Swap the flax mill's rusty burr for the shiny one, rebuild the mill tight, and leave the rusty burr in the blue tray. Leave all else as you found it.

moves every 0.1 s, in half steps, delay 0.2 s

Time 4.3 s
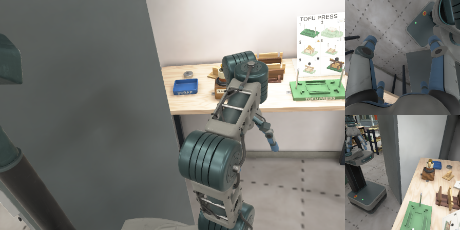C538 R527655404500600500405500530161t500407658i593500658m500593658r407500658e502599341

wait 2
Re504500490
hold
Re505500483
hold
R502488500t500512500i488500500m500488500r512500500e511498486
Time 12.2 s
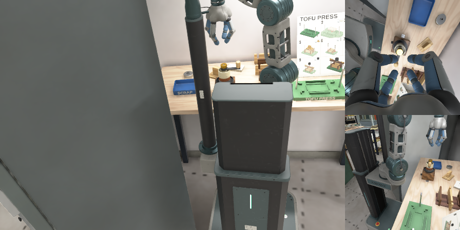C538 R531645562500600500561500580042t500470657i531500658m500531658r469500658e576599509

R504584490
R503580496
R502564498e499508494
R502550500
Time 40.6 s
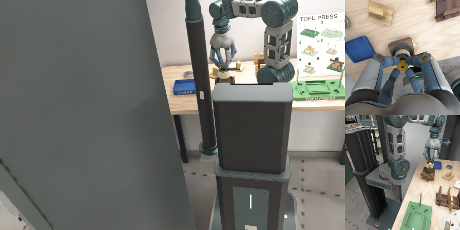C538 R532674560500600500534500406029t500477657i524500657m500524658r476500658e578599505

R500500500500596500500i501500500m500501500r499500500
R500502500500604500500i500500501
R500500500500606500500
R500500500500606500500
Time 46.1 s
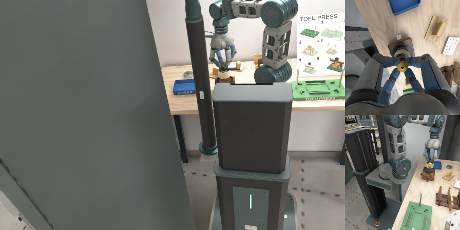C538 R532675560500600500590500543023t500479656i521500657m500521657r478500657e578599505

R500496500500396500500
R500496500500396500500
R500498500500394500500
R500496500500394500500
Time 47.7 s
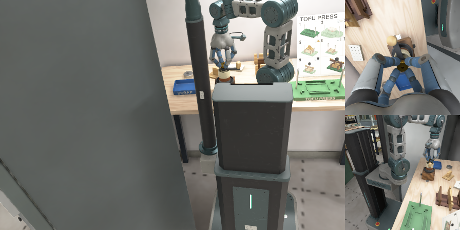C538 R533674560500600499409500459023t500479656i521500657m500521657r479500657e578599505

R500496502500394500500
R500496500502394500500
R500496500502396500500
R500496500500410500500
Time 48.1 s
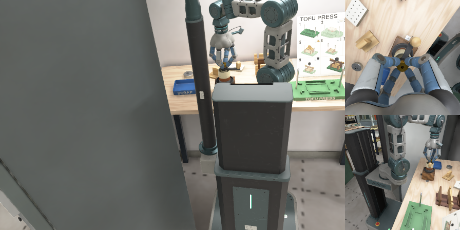C538 R533674560500600499463499407023t500479656i521500657m500521657r479500657e578599505

R500500500500428500500
R500500500500458500500
hold
Rt500514493i474500485m500476486r524500486
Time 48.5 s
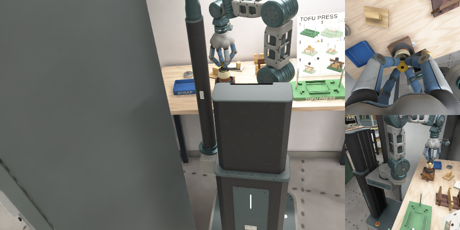C538 R533674560500600500528500404023t500479656i521500657m500521657r479500657e578599505

Rt500510495i479500489m500481490r519500490
R500496500
R500482500t500511495
R496468499500504500500
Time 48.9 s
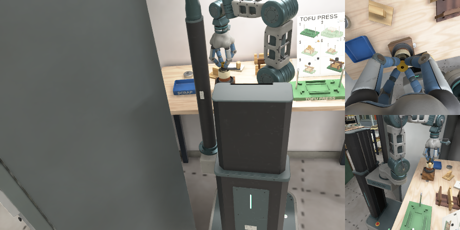C538 R533674560500600500534500406024t500479656i521500657m500521657r478500657e578599505

R475464494500518500500
R447470487500534500500t500512495i478500488m500479489r521500489
R422486480500548500500t500514493i475500486m500477487r524500486
R409504476500558500500t500516492i472500484m500474485r527500484
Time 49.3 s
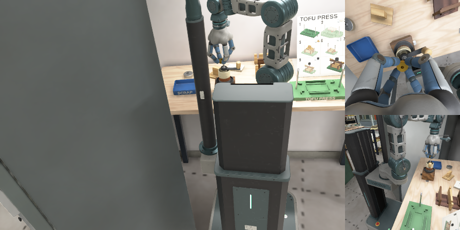C538 R529667559500600500526500403024t500479656i521500657m500521657r478500657e578599505

R408526478500560500500t500517492i471500483m500473484r528500484
R414546479500560500500
R430566482500560500500t500516492
R446582487500560502500
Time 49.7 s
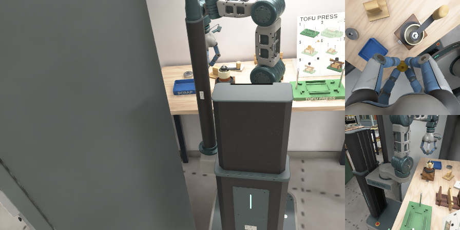C538 R510670554501600500485500401023t500479656i521500657m500521657r479500657e570599511

R463592490500562502500
R477596494500560502500e466514521
R487598496500558502500e468516521
R494594497500556502500e467516517
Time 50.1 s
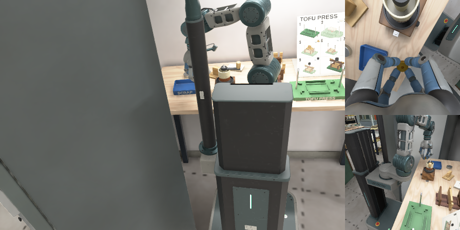C538 R500688551501600500443501418023t500479656i521500657m500521657r479500657e560600517

R498582500500538502500
R500568500500518502500
R502548500
R502532500502502500500
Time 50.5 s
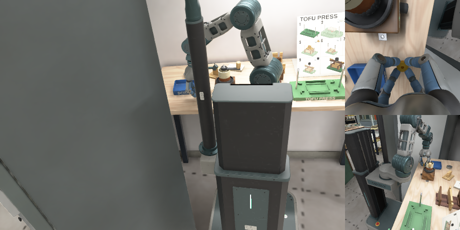C538 R498707551500600500420500440023t500479656i521500657m500521657r479500657e552603521

R502522500
R502516500t500514493i474500485m500476486r525500486
R500508500t500510495i479500489m500481490r520500489
R500502500
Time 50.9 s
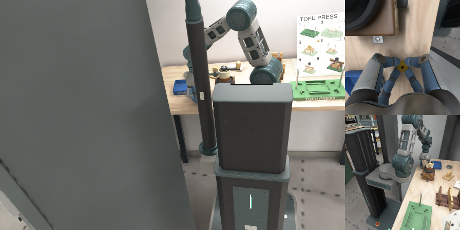C538 R498714551500600500419500442023t500479656i521500657m500521657r479500657e549605523

Rt500513494i477500487m500478488r523500487
Rt500512494i478500488m500479489r521500488
Rt500510496i482500491m500483492r517500491
Rt500503499i494500498m500494498r506500498
R500502500t500499500i501500500m500501500r499500500
Rt500497500i503500500m500503500r497500500
R500498500t500495500i505500500m500505500r495500500
R500480500
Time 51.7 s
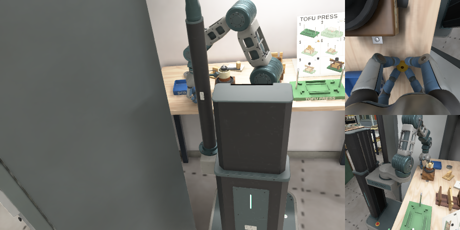C538 R498714551500600500419500442026t500478657i522500658m500522657r477500657e548605523

R500454500i505500500
R502426500t500498500m500502500r498500500
R506408501m500502500
R512398502498498500500t500498501
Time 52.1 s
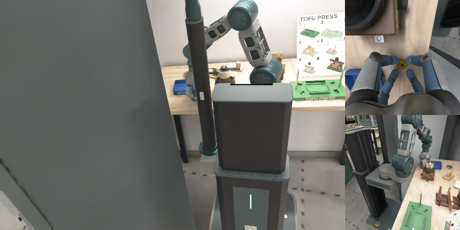C538 R498710551500600500419500442035t500473657i527500658m500527657r473500657e550604522

R520398501i501500500r499500500
R532400503
R544404506500498498500m500501500
R557412508
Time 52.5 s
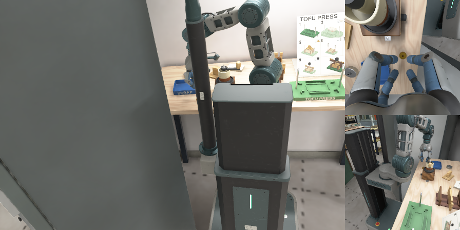C538 R501689551500600500419500441039t500471657i529500657m500529657r471500657e560601517

R570422508
R583438510
R593454512498498500500
R602472511e550494460
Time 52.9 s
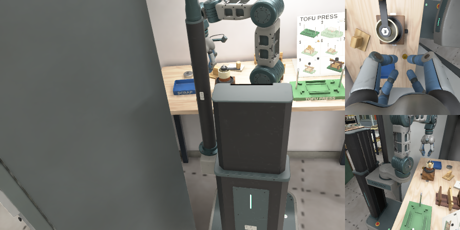C538 R512670553500600500420500441040t500470658i529500658m500529657r471500657e571600510

R605486512
R604498510
R595506512500498498500
R573516511
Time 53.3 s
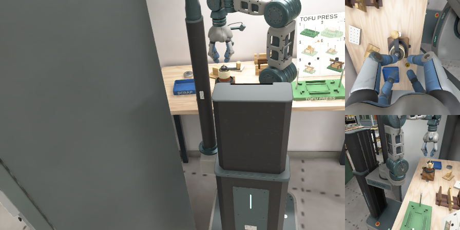C538 R533663555500600500420499440040t500470658i529500658m500530657r471500657e581599502

R548522504
R520518501
hold
R500500500
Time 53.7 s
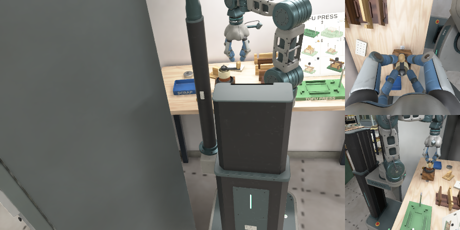C538 R549666557500600500421500439040t500470658i529500658m500530657r471500657e586599495

hold
R500502500
R500512500
R500522502
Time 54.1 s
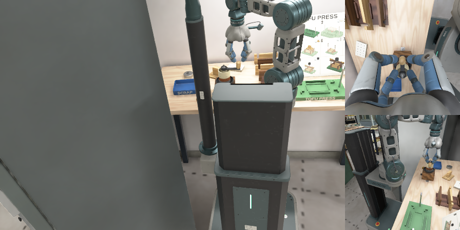C538 R550667558500600500421500439040t500470658i529500658m500530657r471500657e586599495

R500528502
R500528500
R500526500
R500522500
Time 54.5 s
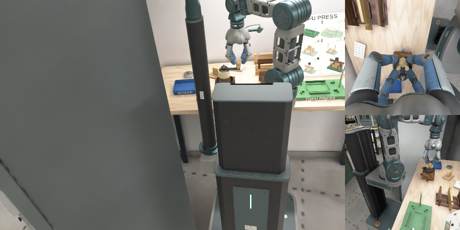C538 R550671558500600500421500439040t500470658i529500658m500530657r471500657e586599496

R500514500
hold
hold
hold
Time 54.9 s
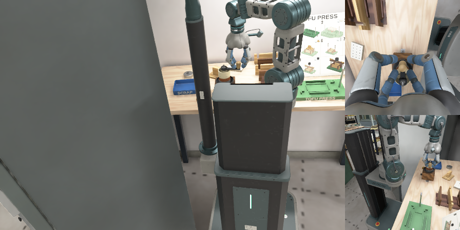C538 R550676558500600500421500439040t500470658i529500658m500530657r471500657e585599496

hold
hold
R498498502
R498498502500498500500
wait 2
R502500498t500506500i495500500m500496500r504500500
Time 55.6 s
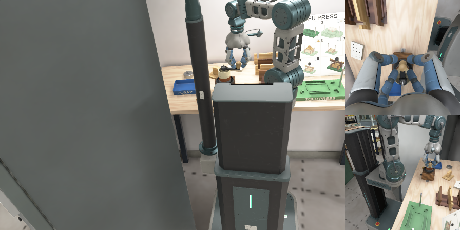C538 R550676558500600500421500438040t500470658i529500658m500530657r471500657e585599496

hold
Rt500506500i495500500m500496500r504500500
Rt500506500i495500500m500496500r504500500
Rt500506500i495500500m500496500r504500500
Rt500506500i495500500m500496501r504500501
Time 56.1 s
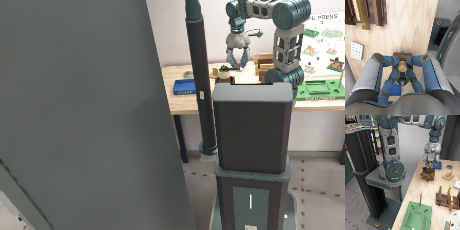C538 R550676558500600500421500438031t500476658i525500658m500526657r474500657e585599496

Rt500506500i495500500m500496501r504500501
Rt500506500i495500500m500495500r505500500
Rt500500499i500500499m500494500r506500500
Ri500500499m500499499r506500500
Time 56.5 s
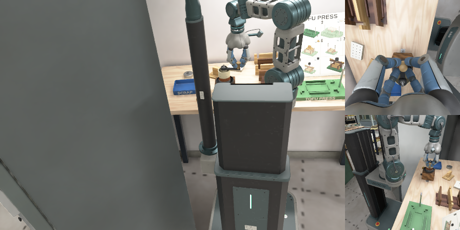C538 R550676558500600500421500438020t500483658i520500658m500522658r479500658e585599496

Rt500507497i493500497m500493497r505500498
R500498500t500515494i481500492m500483491r514500492
R500486500t500518492i475500487m500476487r520500487
R500472500
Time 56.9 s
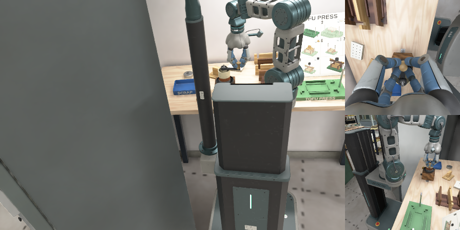C538 R550676558500600500421500438018t500483658i520500658m500521658r483500658e585599496

R500464500
R500462500500502500500t500515492
R505462507500508500500
R511466516500518500500t500516492i476500487m501475486r521500488
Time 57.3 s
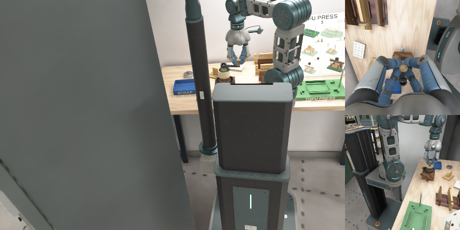C538 R550671558500600500421500438016t500486658i518500658m500520658r484500657e586599496

R527484541498534500500t500518490i473500484m501472483r523500485
R542506564498548500500t500520489i471500482m501469481r526500484
R543544566498558500500t500520488i469500481m501468480r527500482
R536576551498562498500m501468480
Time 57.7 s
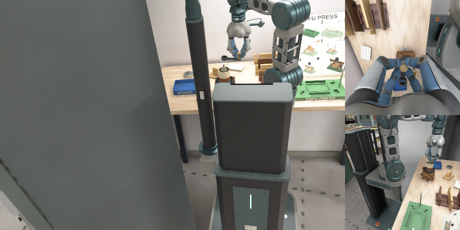C538 R553664562500600499413500450015t500486658i518500658m500520658r484500657e584599498

R524596535500564498500m501468480
R516606523501564496500
R510608512501564496500
R505606505500560498500
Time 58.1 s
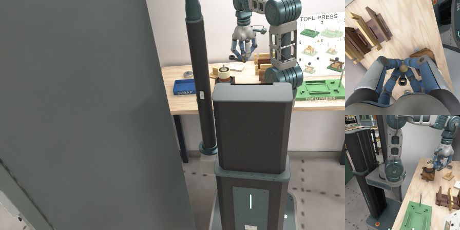C538 R560678573500600497400500492015t500486657i518500658m500520658r484500657e581600507

R502594500500544498500
R500578500500526498500
R498556500
R500538498502504500500
